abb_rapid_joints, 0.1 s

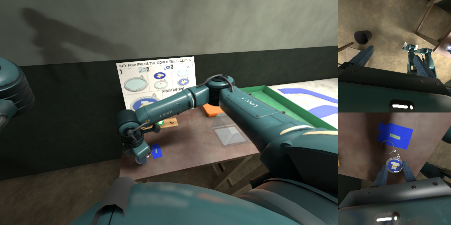R joints 83 15 -99 108 -100 82 -19, 352 8 17, 0 0 -100, -92 -39 0, 40. L joints 101 -11 64 99 74 115 87, 353 456 301, 0 0 -100, 0 -100 0, 110. Torso joints 385. Base. Head -20 43. Camera 107 -29 468, 69 -25 -68, -34 -94 0
T_ROB_R: MoveAbsJ [82.9,14.8,-98.6,107.6,-99.8,82.4,-19.2], vmax, fine, tool0;
T_ROB_R: g_MoveTo 39.8;
T_ROB_L: MoveAbsJ [100.9,-11.3,64.2,98.6,73.8,115.3,86.5], vmax, fine, tool0;
T_ROB_L: g_MoveTo 110.0;
Set_torso [384.6];
Set_base [0.0,0.0,0.0];
Set_head [-20.0,42.9];

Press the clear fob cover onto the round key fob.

T_ROB_R: g_MoveTo 44.8;
Set_base [0.1,0.0,0.0];
